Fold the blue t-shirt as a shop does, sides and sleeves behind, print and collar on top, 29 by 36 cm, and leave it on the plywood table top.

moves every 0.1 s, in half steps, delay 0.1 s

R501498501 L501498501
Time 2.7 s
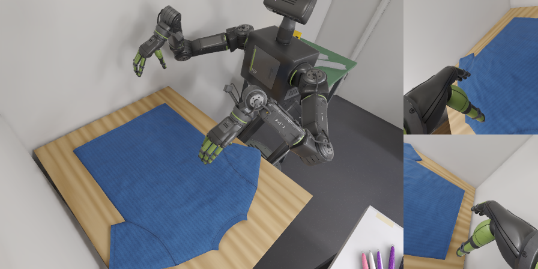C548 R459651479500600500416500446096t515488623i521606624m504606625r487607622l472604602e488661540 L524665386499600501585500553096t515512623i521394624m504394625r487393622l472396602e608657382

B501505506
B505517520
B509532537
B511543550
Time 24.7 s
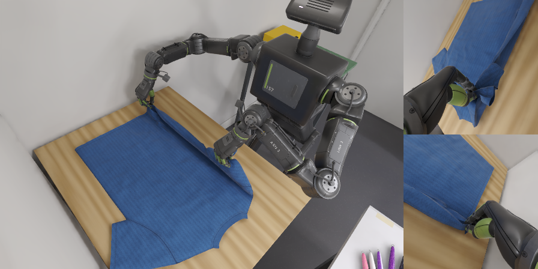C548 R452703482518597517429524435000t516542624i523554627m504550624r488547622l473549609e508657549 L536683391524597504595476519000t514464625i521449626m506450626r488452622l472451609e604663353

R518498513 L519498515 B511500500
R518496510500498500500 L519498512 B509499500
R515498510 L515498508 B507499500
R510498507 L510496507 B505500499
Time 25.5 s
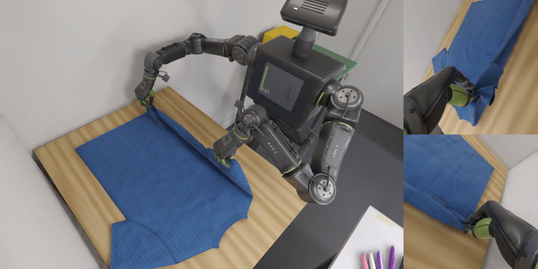C548 R452703482518597517429525434000t516542624i523554627m504550624r488547622l473549609e507657549 L536683391524597504595476519000t514464625i521449626m506450626r488452622l472451609e600664349

hold
hold
hold
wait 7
R500498497503500497500 L496502493502496496500
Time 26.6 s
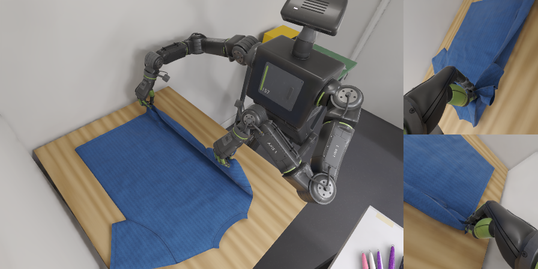C548 R452703482518597517429525434000t516542624i523554627m504550624r488547622l473549609e507657549 L536683391524597504595476519000t514464625i521449626m506450626r488452622l472451609e600664349

R497498494504500496500 L488504484502494493500e493484496
R492498491506500495500 L479508478503492492500e490468490
R492498491507500493500e475482482 L475510474505490490500e489466491
R492498491509500492500e475492477 L474514472505488487500e485470495
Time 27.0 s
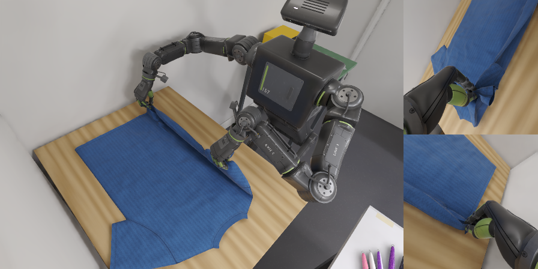C548 R452703482520596519430528434000t516542624i523554627m504550625r488547622l473549609e504654548 L534684389527596506594472521000t514464625i521449626m506450626r488452622l472451609e599661348

R492500491509500492500e477508470 L473516471505488487500e480478502
R490502490509500489500e477524461 L473518471503486486500
R489502488509500489500e477530455 L471522469505486485500
R489502488510500490500e477524455 L468524469506486486500
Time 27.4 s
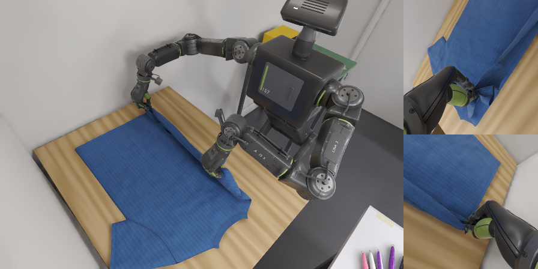C548 R449704480528592526433538437000t516543624i523554627m504550625r488547622l473549609e499655541 L527688382537592513587461529000t514463625i521449626m506450626r488452622l472451609e595656348

R490504487512500489500 L470526471506486486500
R492504488510500490500 L473528471505486487500
R492506488510500490500 L474530472506486489500
R492506491510500490500 L475532474505488490500
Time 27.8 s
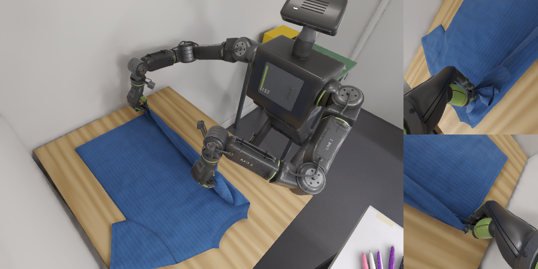C548 R447705477536587533436548440000t516543624i523554627m504550625r488547622l473549609e495660532 L519694376546586522578450536000t514463625i521449626m506450626r488452622l472451609e589656352

R493506490510500490500 L478534477505488490500
R495506491509498492500 L479532478503488492500
R496506493507498493500 L482528481504490493500
R497506494506500495500 L488524484504492493500
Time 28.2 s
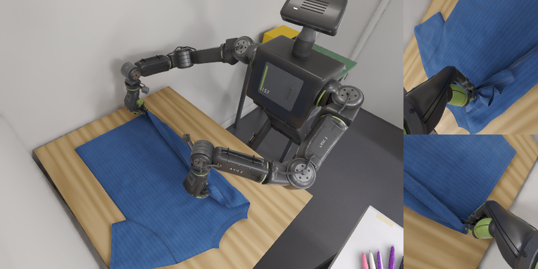C548 R445707475542582539440557444000t516543624i523554627m504550625r488547622l473549609e491663523 L514702371550582529571442541000t514464625i521449626m506450626r488452622l472451609e583656357

R497504494507500496500 L490520487503494494500
L496512493
hold
hold
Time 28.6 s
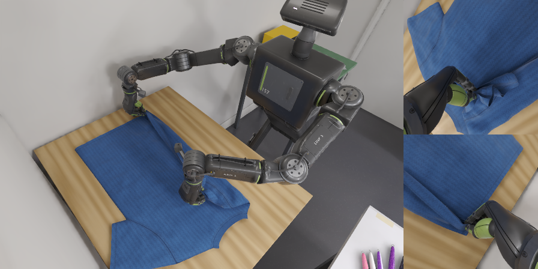C548 R444708474545579543443562446000t516543624i523554627m504550625r488547622l473549609e490663518 L511706369552579534566438543000t514464625i521450626m506450626r488452622l472451609e580656360

hold
hold
L503498500500498500500
R501498501
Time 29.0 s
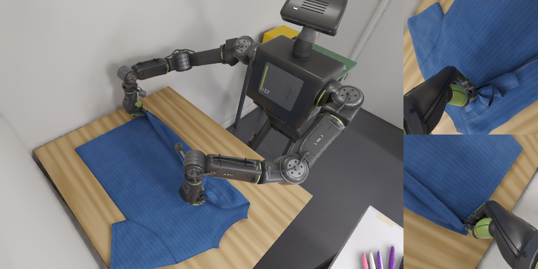C548 R444708474544579543442562446000t516543624i523554627m504550625r488547622l473549609e490663519 L511707369552579533566439543000t514464625i521450626m506450626r488452622l472451609e580656360

hold
R503498503
hold
R503498500
hold
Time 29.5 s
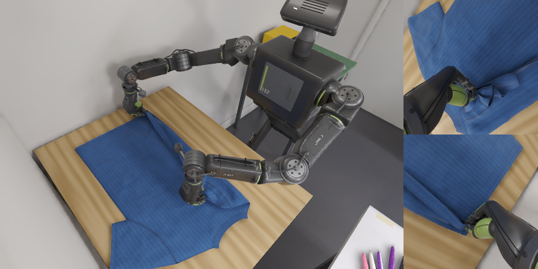C548 R444708474544579543442562446000t516543624i523554627m504550625r488547622l473549609e490663519 L511707369551579534566438543000t514464625i521450626m506450626r488452622l472451609e580656360

R503498500 L501500499
R504500502499500499500 L501504499
R506504503 L500508500
R506504503 L500510500
R504504502 L501508499
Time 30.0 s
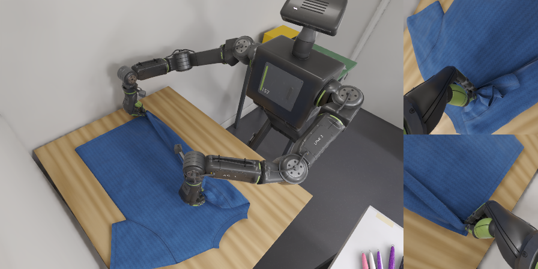C548 R444709475545579542443562446000t516543624i523554627m504550625r488547622l473549609e490664519 L511707368551579534566438543000t514464625i521450626m506450626r488452622l472451609e579657361

R504504502500502500500 L503508497
R507504502 L501510499
R506502500 L501508499
L501502499500502500500
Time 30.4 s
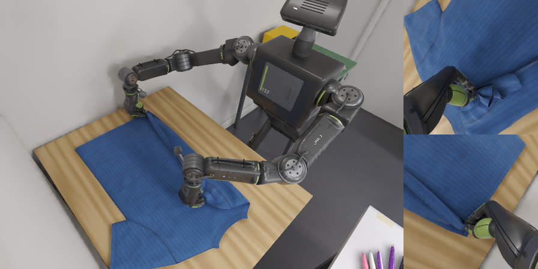C548 R445710475546579542443562446000t516543624i523554627m504550625r488547622l473549609e491664520 L511710368551579534566438543000t514464625i521450626m506450626r488452622l472451609e579658361

hold
hold
Rt505540476 Lt507457477
R500496500t504531483i496478490m501495496r499504500l499504501 L501496499t506466483i498519491m499508495r499497500l499496500
R499494499t501507495i498498498m500507499r499515501l498510501 L500496497t503488495i500498499m498494498r499489500l498488501
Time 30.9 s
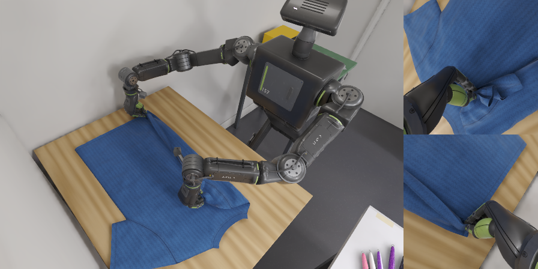C548 R445711475546579542443562446000t516543624i523554627m504550625r488547622l473549609e491664520 L510711368552579533566438543000t514464625i521450626m506450626r488452622l472451609e579658362

R499494496t499485500i499512499m500513500r499523502l498520501 L499494496t502509500i500484500m499485500r499480500l499482501
R499494496t499479501i498510498m500517501r500516500l500516500 L499494496500498500500t502514500i500482500m500481500r500484500l501482500
R497494494501498501500t500478501i498515498m501517501r501508498l501512499 L497494497t501518501i499482499m500485500r501491499
R497492494t500489500i499509499m500509501r501504498l502506499 L496494496t500509500i500492500m500493500r501494500l501493499
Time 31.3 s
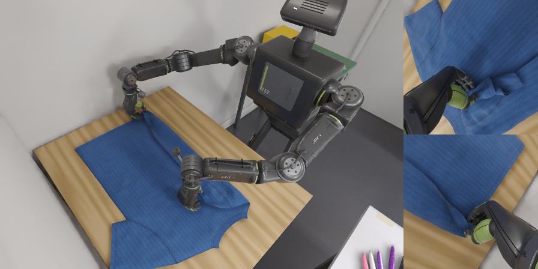C548 R444710474546579542443562446014t515533624i522563626m504562624r486567623l471566611e490664518 L510710367552579534566438543016t515468624i521437626m504436626r486436622l471434610e578657362

R496492493t500498500i500504500m500502500 L496492493t500502500i500498500m500499500l501497499
R495492494497500503500 L496492493498500504500
R496490493m500499500 L495494491497500506500r500499500
R493488493496500504500 L493492490497500506500i500501500
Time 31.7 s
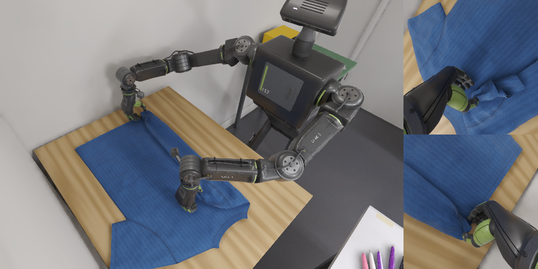C548 R442709473544580542442561445032t515523624i521570625m504570625r487571621l473572610e489664517 L508709366550580533567440544032t515477625i521429626m504430625r487430622l473428609e577656363

R492490488497500506500 L492490488496500504500
R489488488497500506500 L490490490496500504500
R490488487494500505500 L490490490497500506500
R489486488491500508500 L492486488494500511500
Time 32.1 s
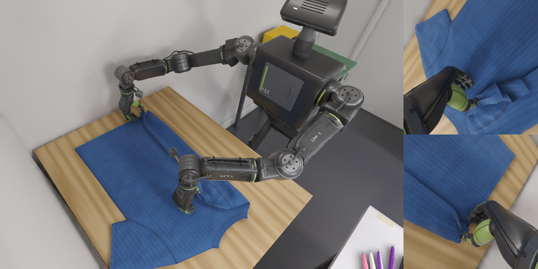C548 R440707471542582540441558444032t515523624i521570625m504570625r487571621l473572610e489663515 L506708363548582531568442545032t515477625i521430626m504430625r487430622l473428609e576654363

R489480486490500512500 L493482490491500514500
R489474486487500515500 L496476493490500515500
R488470487487500515500 L496472493490500518500
R486466485484500515500 L496466490488500519500
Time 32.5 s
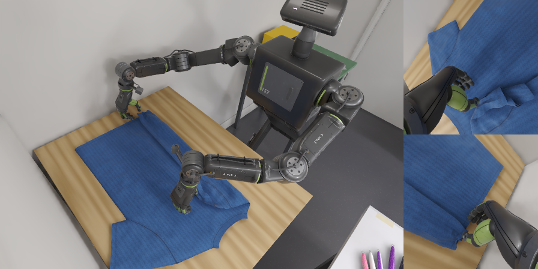C548 R436703467534589532435546439032t515523624i521570625m504570625r487571621l473572610e489663517 L503704361539589525574454549031t515477625i521430626m504430625r487430622l473428609e579654360

R485464481484500515500 L495462491488500517500e518488481
R482458481485500517500 L495456491488500517500e515482481
R482454481485500517500 L496452493490500518500
R481450480484500515500 L496450493490500518500
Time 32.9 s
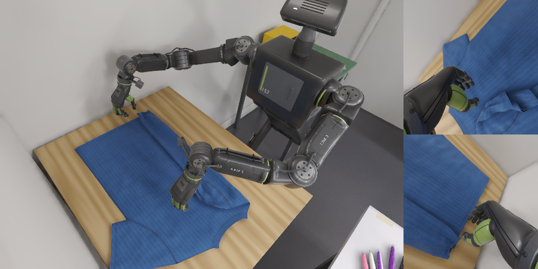C548 R432697463524594523431534435032t515523624i521570625m504570625r487571621l473572610e489662519 L501697359528594518579466552031t515477625i521430626m504430625r487430622l473428609e583652355

R484452480487500512500 L496452493488500517500
R490470487493500510500 L499468496493500510500
R499490496
hold
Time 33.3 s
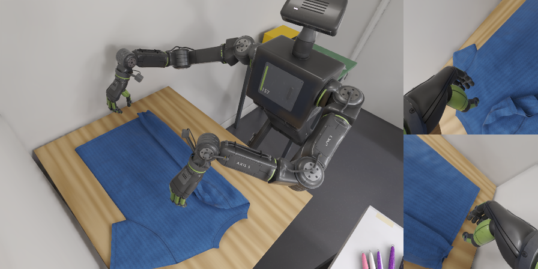C548 R428688459515598514429521433032t515523624i521570625m504570625r487571621l473572610e488660519 L499688357517598511582479554031t515477625i521430626m504430625r487430622l473428609e586650352

hold
hold
R503496500
hold
L504498502
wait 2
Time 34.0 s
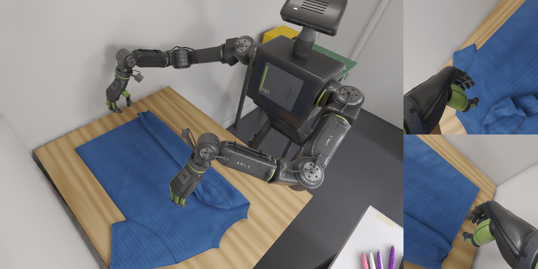C548 R427688459515598514429521433032t515523624i521570625m504570625r487571621l473572610e488660519 L499688357517598511582479554031t515477625i521430626m504430625r487430622l473428609e586650352

hold
R515498510501500499500 L512498519500498500500
R528500521 L522498537501496499500
R536502529502500496500 L530500552503496497500
R537504534502500496500 L534504556503496497500
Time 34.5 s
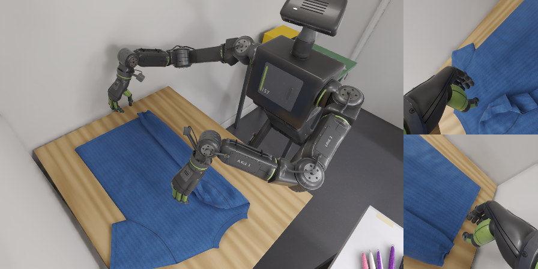C548 R430689461515598515429522433032t515523624i521570625m504570625r487571621l473572610e490660522 L501688361518598512581479555031t515477625i521430626m504430625r487430622l473428609e587651352

R540510537504502496500 L534508559503494497500
R543514537504502496500 L535512560504492496500
R541518535503500494500 L535516563504494493500e498514507
R541522535503500494500 L536520562503494494500
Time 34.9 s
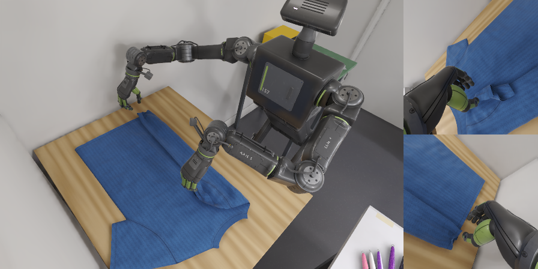C548 R438691469518597517429525434032t515523624i521570625m504570625r487571621l473572610e494658532 L508690374519597515578475558031t515477625i521430626m504430625r487430622l473428609e588655352

R539526535503500494500 L534524556504492496500
R536528532506500495500 L534526551506492495500
R532530528504500496500 L530530543503494494500
R529532525503500497500 L527536538502494496500e500512506
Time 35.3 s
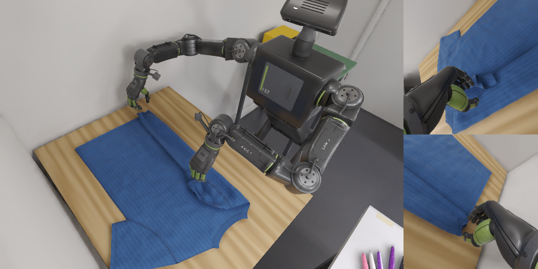C548 R445696476521596520430529435032t515523624i521570625m504570625r487571621l473572610e499654541 L514695385522596519574471561031t515477625i521430626m504430625r487430622l473428609e588660354

R523536522503500497500 L523542530503494497500e501500499
R521538516503500497500 L519546523503494497500
R517536512503500497500 L516546517503496497500
R512528510 L512540513503498497500
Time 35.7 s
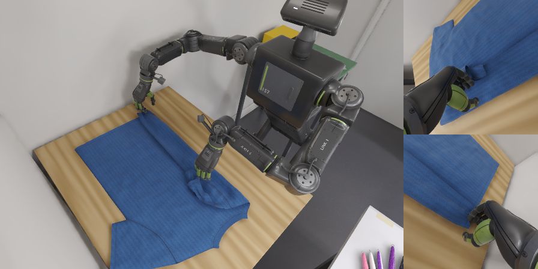C548 R451706481524594522431533436032t515523624i521570625m504570625r487571621l473572610e502651546 L520705394524595522570468564031t515477625i521430626m504430625r487430622l473428609e589662355

R508516506 L508522506
hold
R503498500 L503498500
hold
